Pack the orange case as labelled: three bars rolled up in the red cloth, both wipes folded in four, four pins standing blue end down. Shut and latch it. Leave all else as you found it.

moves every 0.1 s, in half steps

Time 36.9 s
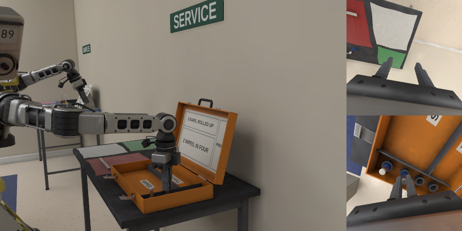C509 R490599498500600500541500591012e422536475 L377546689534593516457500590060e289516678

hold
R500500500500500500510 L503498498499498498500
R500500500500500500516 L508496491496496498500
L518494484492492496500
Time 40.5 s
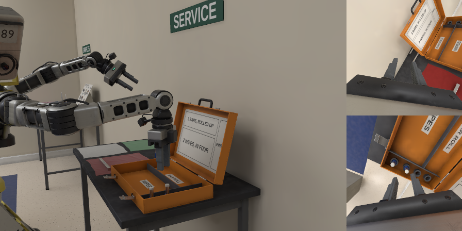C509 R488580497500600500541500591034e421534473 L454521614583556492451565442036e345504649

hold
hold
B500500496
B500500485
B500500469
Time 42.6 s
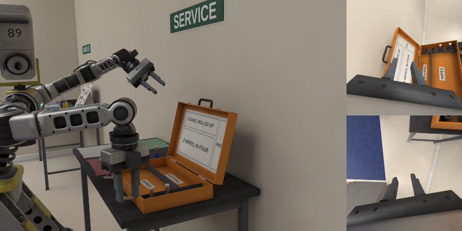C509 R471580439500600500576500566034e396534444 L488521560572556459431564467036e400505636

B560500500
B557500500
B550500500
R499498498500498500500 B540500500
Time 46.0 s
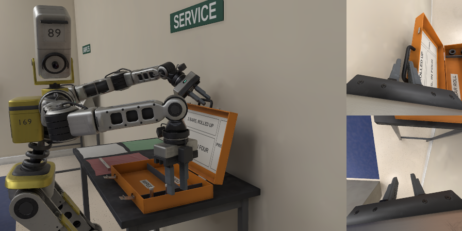C509 R498580448500600500575500566034e427534453 L531535563572556459431564466018e436515631

L500500500500500500497
hold
L500500500500500500497
hold
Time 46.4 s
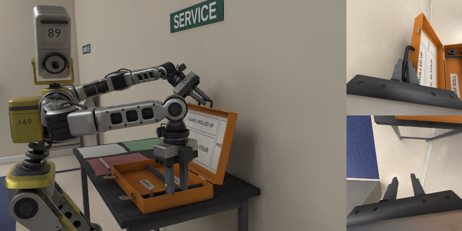C509 R498580448500600500575500566034e427534453 L530535562572556459431564467012e436515631

L501498502500500500497
hold
L501498502499500498500
hold
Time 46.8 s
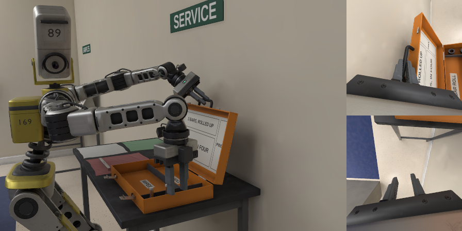C509 R498580448500600500575500566034e427534453 L530535562571557459430564467010e436515631

L501498502499498498497
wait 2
L496496498
L489494496498498501500
L481490492497498502500
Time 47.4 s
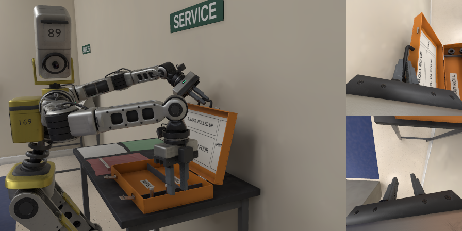C509 R499580448500600500575500566034e427534453 L529535562571557459430564468010e436515631

L473488488
L466488486495500504500
L461488483494500505500
L455488479494498505500
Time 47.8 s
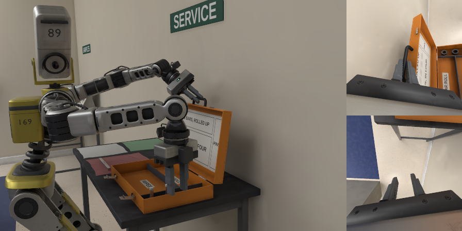C509 R499580448500600500575500566034e427534453 L523533559570558458428561467010e435511634

L451490477494498505500
L451492477494500505500
L451496477492500506500
L451498477492500506500
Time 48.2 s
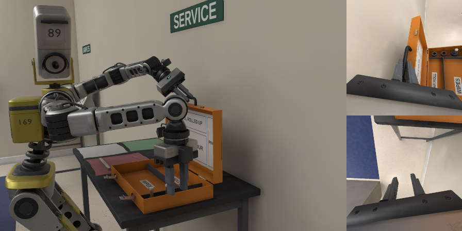C509 R499580448500600500575500566034e427534453 L512531554567560457426558465010e434508636

L450500476494500505500
L451504477494500505500
L451506477493500508500
L451510477493500508500
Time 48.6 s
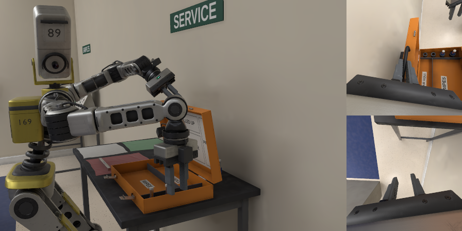C509 R498580448500600500575500566034e427534453 L502532549564562455423553464010e432505637

L453510476495500507500
L454512478495500507500
L453516476495500507500
L454518478495500507500
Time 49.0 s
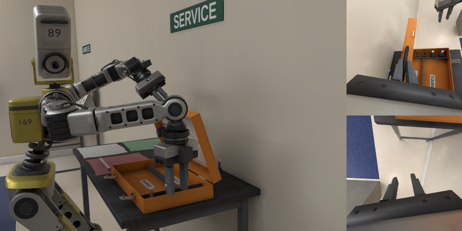C509 R498580448500600500575500566034e427534453 L491534544562563453421549463010e432503637

L456520476495500507500e496492498
L458520479495500507500
L462520481495500507500
L469518484
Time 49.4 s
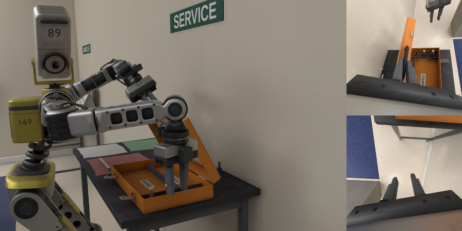C509 R498580448500600500575500566034e427534453 L482538540559564451419545462010e431502636

L476516486495500504500
L481512489
L488508492498500504500
L493506495
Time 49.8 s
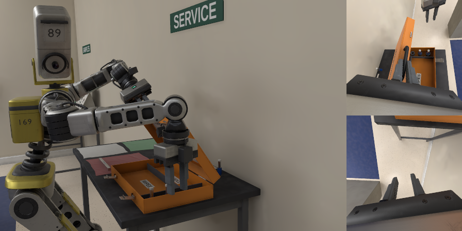C509 R498580448500600500575500566034e427534453 L478541537558565450418542461010e431502635

hold
hold
hold
L496504495
L489508493498500501500
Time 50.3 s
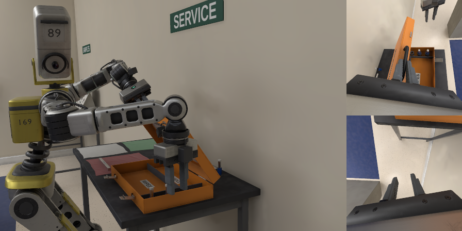C509 R498580448500600500575500566034e427534453 L477541537557565450418542461010e431503635

L484512490497500502500
L480516488498500504500
L476520486497500505500
L469526484497500505500
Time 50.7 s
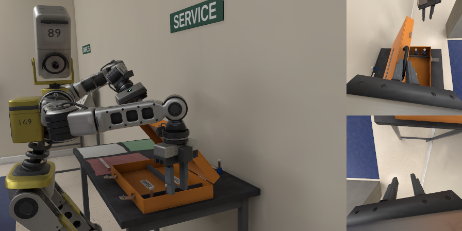C509 R498580448500600500575500566034e427534453 L473544535556566449417540460010e432503634

L468530482497500505500
L467534480495500507500
L468536482495500507500
L468536482495500507500
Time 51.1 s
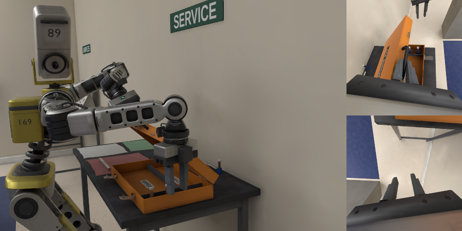C509 R498580448500600500575500566034e427534453 L465551531554566448416536459010e433506632

L471538482495500507500
L471538482496500508500
L472540484498500507500e506516485
L475542484497502505500e506516485
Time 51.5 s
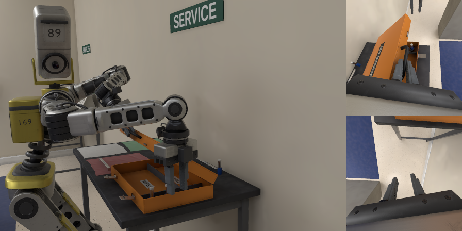C509 R498580448500600500575500566034e427534453 L459559528551567446415531458010e435509629

L475544484495502507500
L476544486496500508500
L479546486498500507500
L480546488498502507500
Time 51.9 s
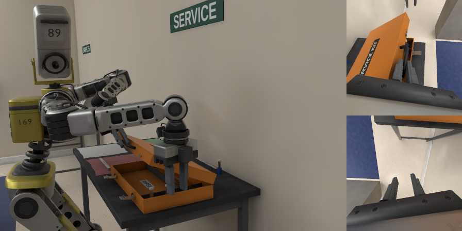C509 R498580448500600500575500566034e427534453 L453569526548568444413526458010e436515626

L483546488497502505500
L484548490498502507500
L487550490498502507500
L488550492498502507500e505534493
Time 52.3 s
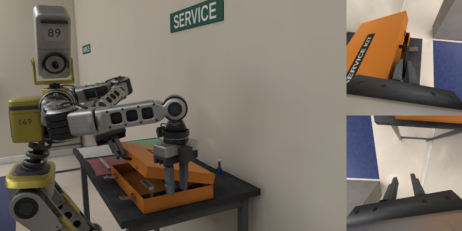C509 R498580448500600500575500566034e427534453 L449579524545568442412522457010e438523624

L491546492498502507500e503528490
L492544493498502507500e502528493
L495538494e502526496
L498532497500502503500e501520494
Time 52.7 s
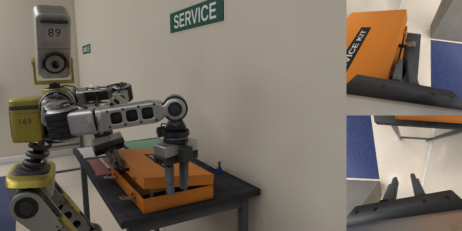C509 R498580448500600500575500566034e427534453 L447588523543568441412518457010e439530623

L499524496500502503500
L500516497500502503500
L502508499500502503500
hold
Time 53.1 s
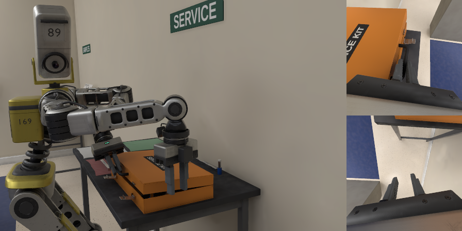C509 R498580448500600500575500566034e427534453 L446592522542568440411516457010e439532622

hold
L503502498
L503506498
L502508499
L502510499500502503500
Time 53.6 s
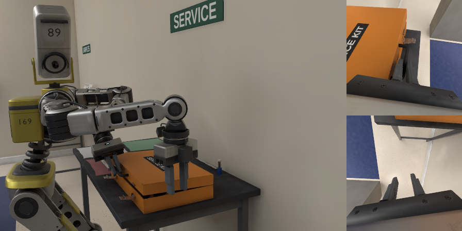C509 R498580448500600500575500566034e427534453 L446593522542568440411516457010e439533622

L502512499
L503510498
L503508498
L503506498
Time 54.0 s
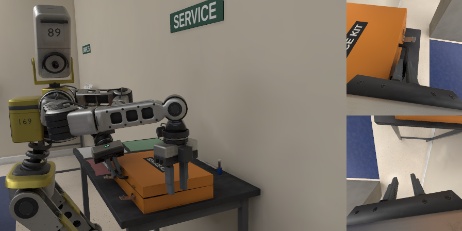C509 R498580448500600500575500566034e427534453 L446595522541568439411515457010e439535622

L503506498
hold
hold
hold
L500500500500500500500
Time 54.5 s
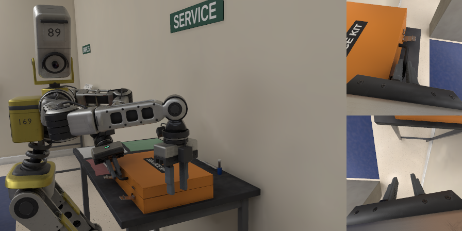C509 R498580448500600500575500566034e427534453 L446596522541568439411515457010e439536622

hold
hold
hold
L500500500
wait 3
L500500500500500500504
hold
hold
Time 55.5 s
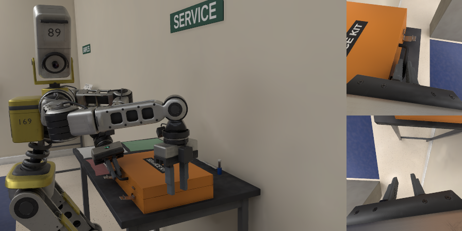C509 R498580448500600500575500566034e427534453 L446596522541568440411515456010e439536622

hold
hold
hold
L500500500500500500506
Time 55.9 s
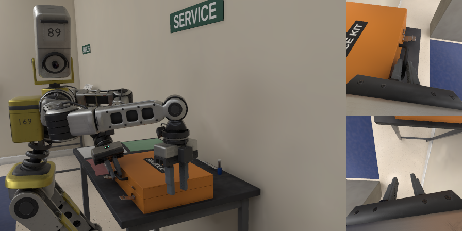C509 R498580448500600500575500566034e427534453 L446596522541568440411515456020e439536622

hold
hold
L500494503501500502500
L498488507500502503500
L493480513
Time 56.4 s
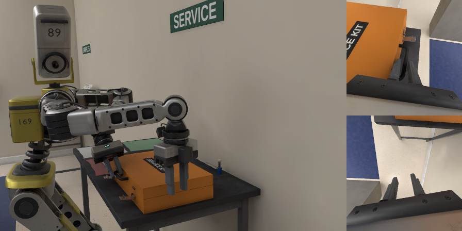C509 R498580448500600500575500566034e427534453 L446595523540569439411514457020e439535623

R500500503 L486472521
R500500510 L485460532503500500500
R500498523 L487454541
R502498544 L492454555504498502500e494452543
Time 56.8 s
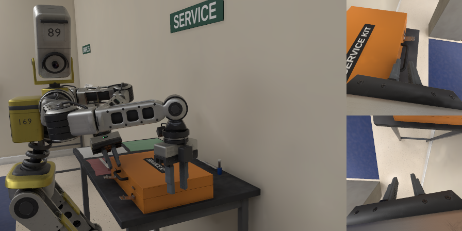C509 R499580450500600500575500566034e427534453 L443586529540569440411514457020e439529630

R505498565 L498456565507498502503e489442554
R507498583 L504454576510498503500
R507496596 L507452583512498503500
R508496601 L509452585512498503500
